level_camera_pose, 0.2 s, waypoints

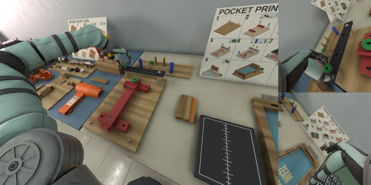R 461 167 90, 0 100 0, 26 0 96, 81, tips 13 -10 103, 18 89 104, 3 90 105. L -129 305 515, 0 100 0, -82 0 -58, 33, tips 14 -16 105, 21 -62 105, 6 -62 105. Base. Head 36 35. Camera 1252, -11 72 68, 99 15 0
R615542272500600500526500596081t500500500i500500500m500500500 L468576379500600500418500442033t500500500i500500500m500500500 B500500500 E500500

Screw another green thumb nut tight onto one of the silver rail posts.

R615542272500600501526499597081 L472576386500600499425500434034t498499499
